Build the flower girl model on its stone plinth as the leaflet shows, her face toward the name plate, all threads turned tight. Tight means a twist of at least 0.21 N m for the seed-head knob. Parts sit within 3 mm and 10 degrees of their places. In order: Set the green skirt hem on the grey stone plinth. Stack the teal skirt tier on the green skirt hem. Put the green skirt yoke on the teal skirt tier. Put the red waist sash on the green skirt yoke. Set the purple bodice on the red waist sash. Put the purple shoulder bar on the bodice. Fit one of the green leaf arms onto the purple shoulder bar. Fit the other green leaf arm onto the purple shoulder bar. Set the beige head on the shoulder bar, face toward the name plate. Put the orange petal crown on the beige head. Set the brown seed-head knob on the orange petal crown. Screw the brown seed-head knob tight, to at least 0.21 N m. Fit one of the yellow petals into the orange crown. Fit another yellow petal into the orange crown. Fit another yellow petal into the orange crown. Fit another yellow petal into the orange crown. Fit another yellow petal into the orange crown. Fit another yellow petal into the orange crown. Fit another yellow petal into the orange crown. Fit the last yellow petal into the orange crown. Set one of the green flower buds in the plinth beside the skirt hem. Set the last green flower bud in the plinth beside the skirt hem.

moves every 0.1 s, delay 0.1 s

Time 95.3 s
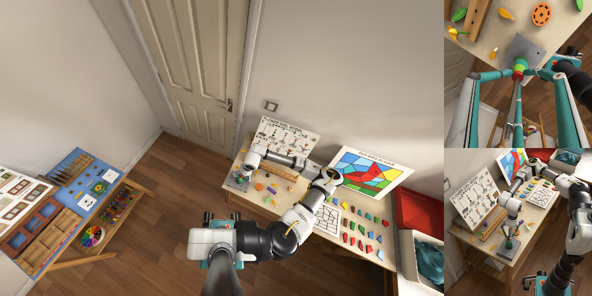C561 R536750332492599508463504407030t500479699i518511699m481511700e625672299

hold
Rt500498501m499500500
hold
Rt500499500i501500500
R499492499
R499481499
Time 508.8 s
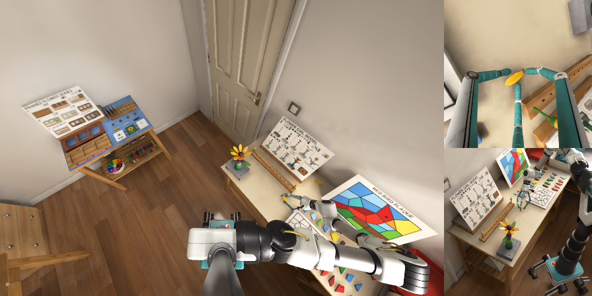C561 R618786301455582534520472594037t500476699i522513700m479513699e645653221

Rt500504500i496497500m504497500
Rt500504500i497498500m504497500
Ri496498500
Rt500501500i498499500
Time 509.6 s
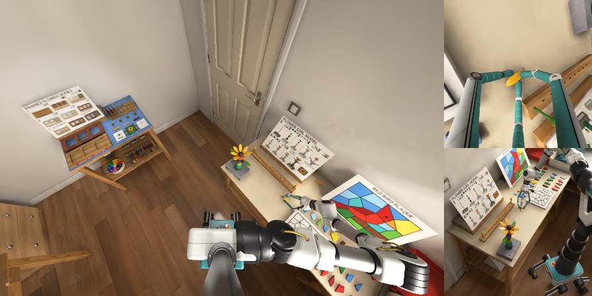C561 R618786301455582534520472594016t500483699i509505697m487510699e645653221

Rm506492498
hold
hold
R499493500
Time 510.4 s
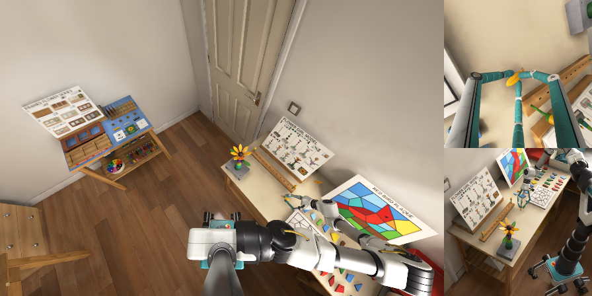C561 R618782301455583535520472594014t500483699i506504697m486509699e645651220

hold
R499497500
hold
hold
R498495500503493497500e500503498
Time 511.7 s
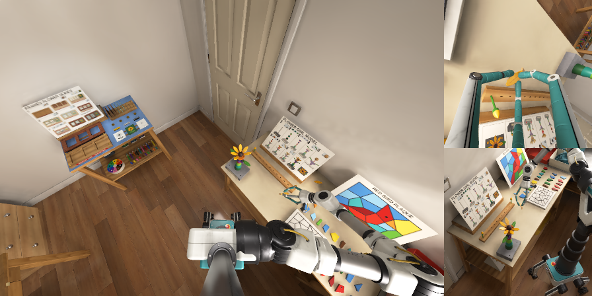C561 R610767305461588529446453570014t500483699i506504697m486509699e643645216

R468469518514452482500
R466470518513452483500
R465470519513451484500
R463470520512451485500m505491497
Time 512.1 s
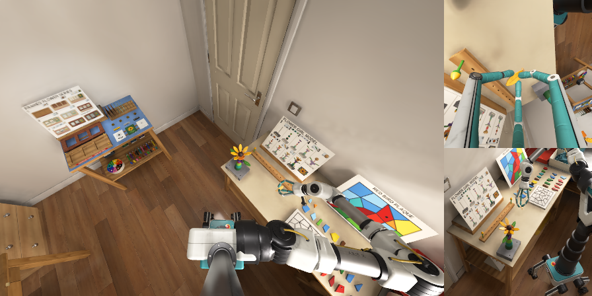C561 R600757311466591523409462517014t500483699i506504697m486509699e644645220

R463470520511451485500
R463470520510451485500
R462470520510450486500
R462471520509449488500
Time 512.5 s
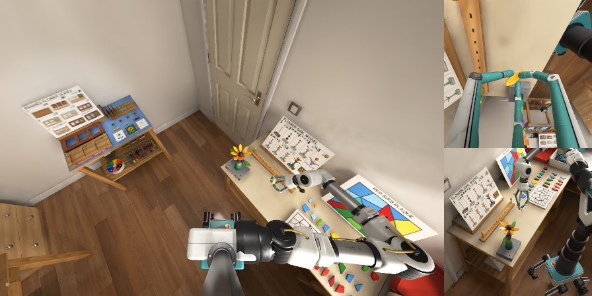C561 R588747318472594517412482456015t500483699i506504697m485509699e646651230

R462471520508449488500
R462472520508449489500
R461471521507449490500e494517557
R461472520506449490500
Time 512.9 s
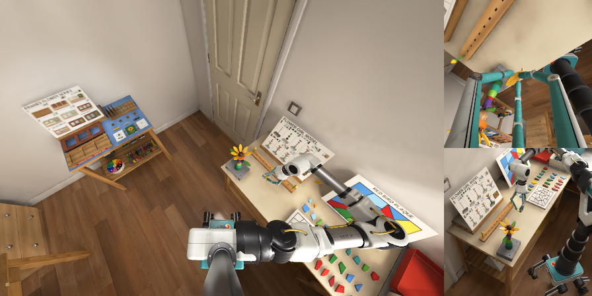C561 R575737325477597511455500411015t500483699i506504697m485509699e647659248

R461472520506449491500
R461474519505448492500
R462474519504448493500
R463475519503447493500
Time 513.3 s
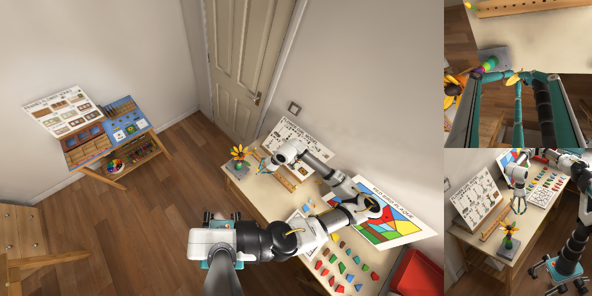C561 R562727332483598506517509402015t500483699i506504697m485509699e642664271

R463475519503448494500e472497554
R464476519503447495500
R465477518502447495500
R466479517501447496500
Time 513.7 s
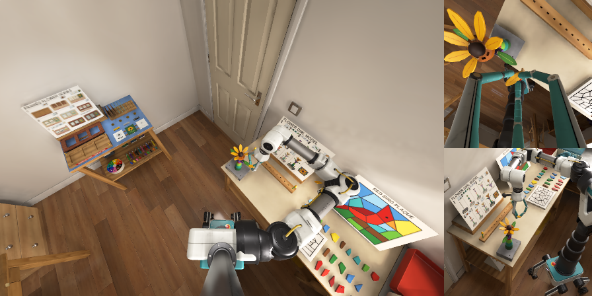C561 R550719338489599500574508433015t500483699i506504697m485509699e631664292

R467481516500447497500
R470484514499447498500e469489533
R474487512498448499500e471482528
R480491509498454499500e478482520
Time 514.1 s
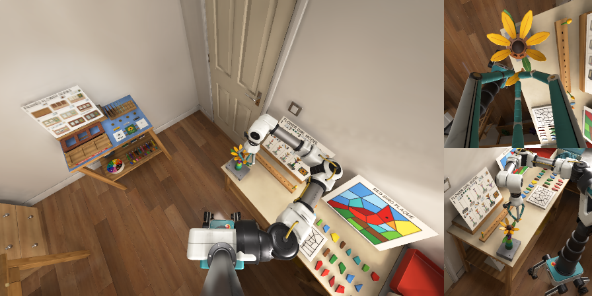C561 R539712344495600494600505493015t500483699i506504697m485509699e618661308

R487496506498462500500e487481511
R493502503499475501500e495489504
R497506501500487501500e501495499
R499506499500495500500
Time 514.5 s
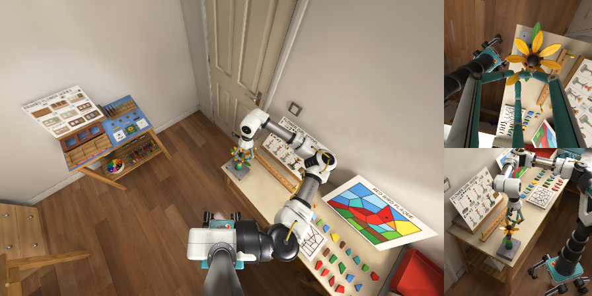C561 R535711347500599490591504541015t500483699i506504697m485509699e612655314

hold
hold
hold
hold
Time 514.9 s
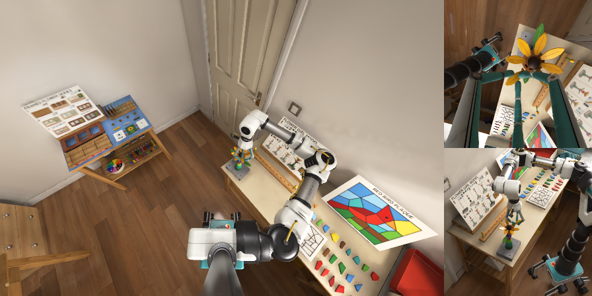C561 R535713347500599490589505545015t500483699i506504697m485509699e612655314

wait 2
R498499501500498500500
R498500504500496501500
R498502505500495501500
R499502505500496501500
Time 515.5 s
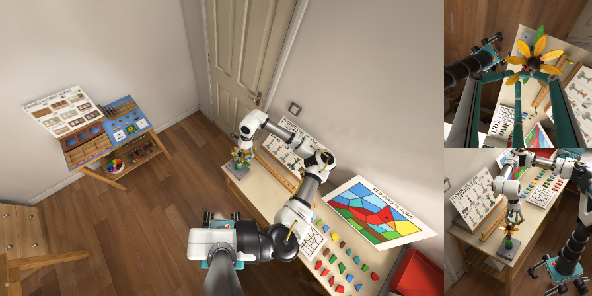C561 R534713348500599490588505547015t500483699i506504697m485509699e611655314

R499502503500497500500
R499502502
hold
R499502500
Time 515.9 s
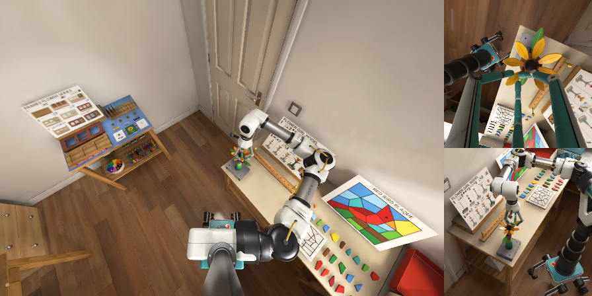C561 R534714349500599489586506550015t500483699i506504697m485509699e611655315

R499502499
R499502499
R498502499
R498503499
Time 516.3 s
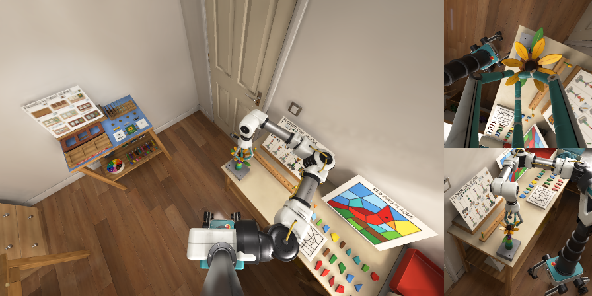C561 R534715350500599489586506550015t500483699i506504697m485509699e611656315

hold
hold
Ri501500501m508492497
hold
hold
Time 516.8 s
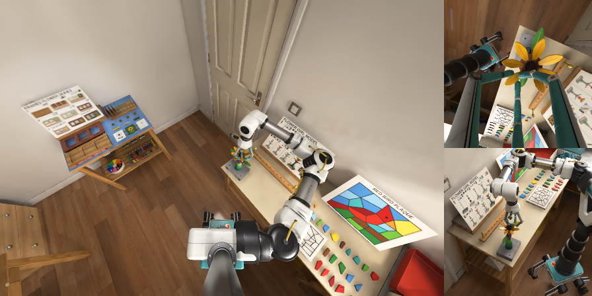C561 R534716350500599490586506550015t500483699i506503696m485508699e611656315

R499498498
R499496498
R499493496
R499491495
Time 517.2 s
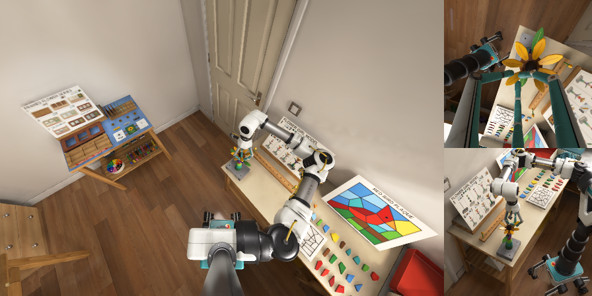C561 R534715349500599489586506550015t500483699i506504697m485508699e611656315

R500492493501500500500
R500494493
R499497494
R499498495
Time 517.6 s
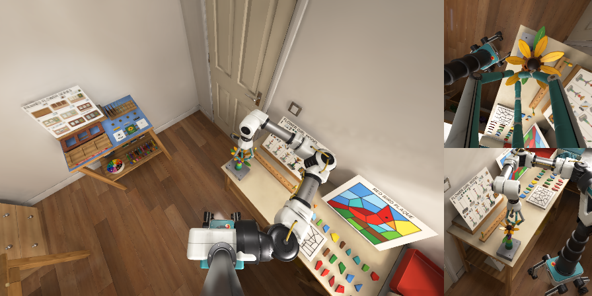C561 R535713348500600490586505550015t500483699i507504697m485508699e612655314

hold
hold
hold
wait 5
R498499502500499499500
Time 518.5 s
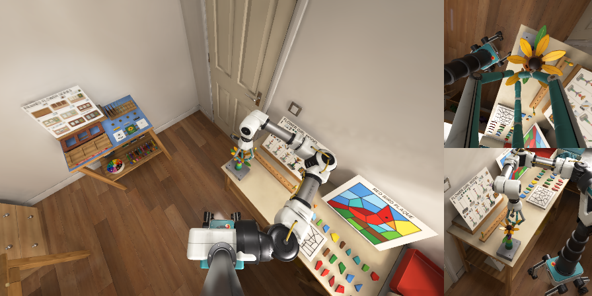C561 R535713347500600490586505550015t500483699i507504697m485508699e612655314

R498500505
R498501506499499498500
R498501505500499498500
R498501503
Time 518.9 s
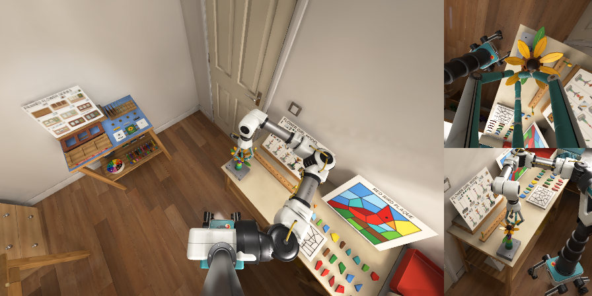C561 R535714349501599489586504551015t500483699i507504697m485508699e611655315

R499501502
hold
R499500500
hold
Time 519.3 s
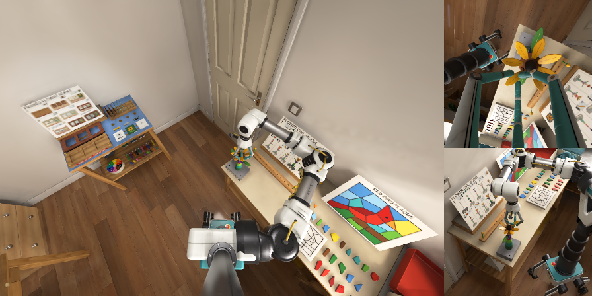C561 R535714350502599490586503552015t500483699i507504697m485508699e610655315

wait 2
R499500498
R499500498500499500500
R499501498
hold
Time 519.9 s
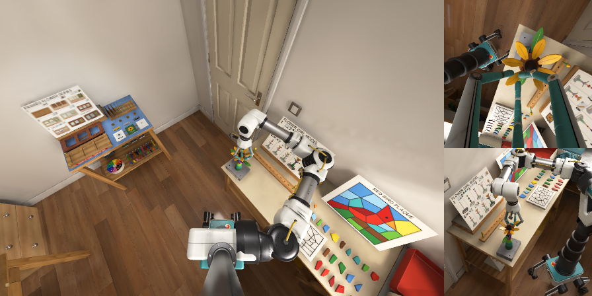C561 R535715350502599490585504552015t500483699i507504697m485508699e610655315

R499501499
R499501499
R499502499
R499503499
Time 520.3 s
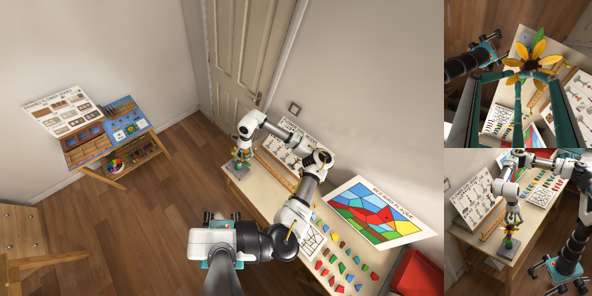C561 R535715350502599490585504552015t500483699i507504697m485508699e610656315

hold
hold
hold
R498500499500501500500
R498502499
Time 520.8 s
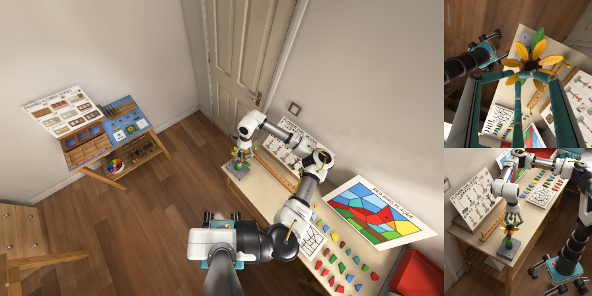C561 R535716350502599490585504552015t500483699i507504697m485508699e610656315

hold
hold
hold
R499501499
R499503499
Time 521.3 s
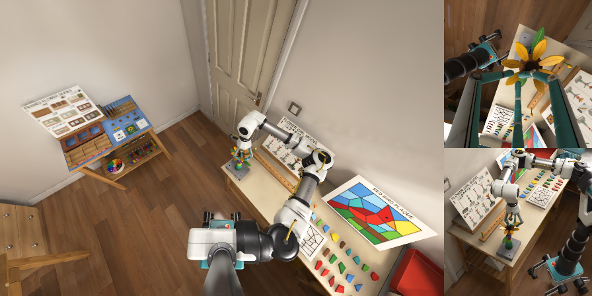C561 R534717350502599490586504552015t500483699i507504697m485508699e610657315

R499503499
hold
hold
R499499499
Rt500505499i499500499m508493496
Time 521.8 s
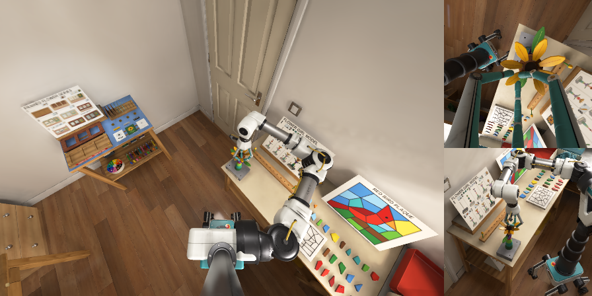C561 R534718350502599490586504552015t500483699i507504697m485508699e610657315

hold
hold
R499500500
Rt500506498
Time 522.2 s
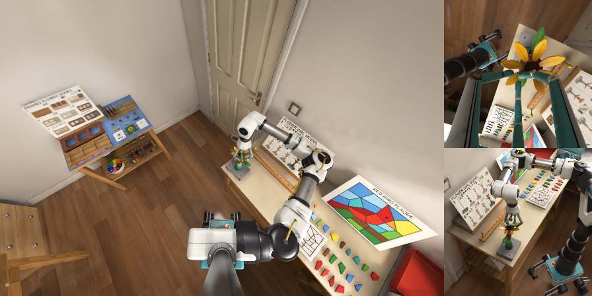C561 R535718350502599490586504552014t500482699i506504696m486509698e610657315

Rm506492498
R499500499
hold
hold
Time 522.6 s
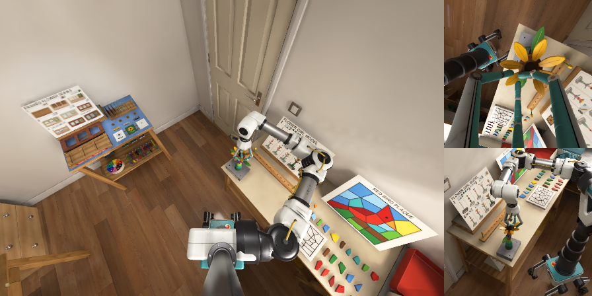C561 R535719350502599490586504552014t500483699i506504696m485508699e610657315

Rt500497500m497501500
Rm498501499
Rt500498499m498501499
Rt500497500m497502500
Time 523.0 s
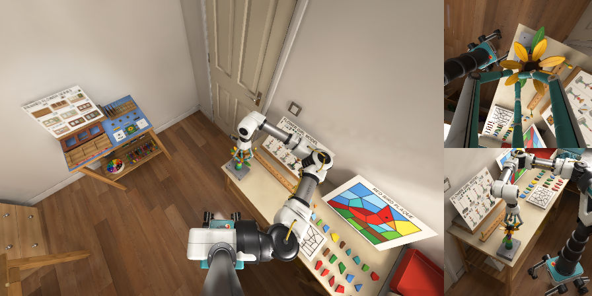C561 R535719350502599490586504552018t500480699i506504696m483509698e610657315

Rm496503501
hold
Rt500499501
hold
Rt500499500
Rt500499500
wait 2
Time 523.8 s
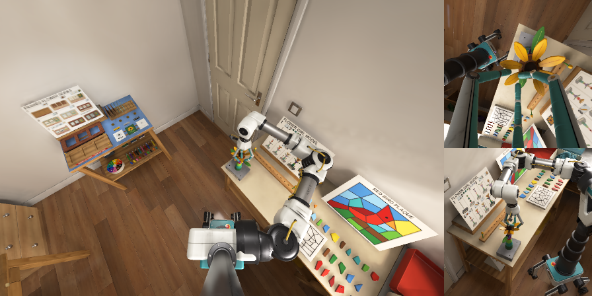C561 R535719350502599490586504552024t500476700i506504696m479512699e610657315

R499489499
R500479497500502500500
R505470489500509499500
R513469478501517497500
R527475462501523495500
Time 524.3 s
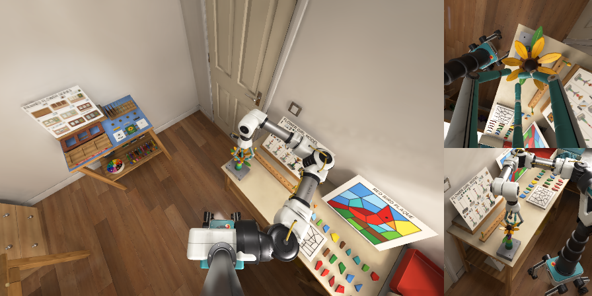C561 R535713349502599490587504548024t500476700i506504696m479512699e611655315

R540485450501526495500
R549496444501527495500
R554504445501526495500
R557510449501525495500
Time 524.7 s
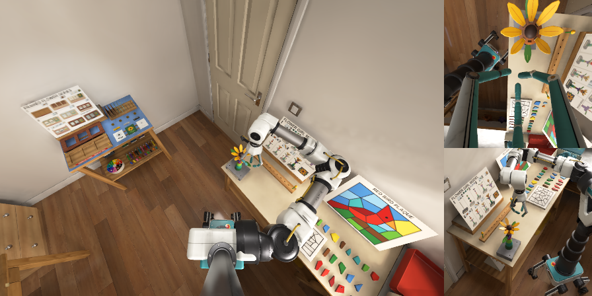C561 R548707334504600491598498520024t500476700i506504696m479512699e624652303

R559514452501524495500
R561518456501523495500
R562521460501522496500
R564523466501522496500
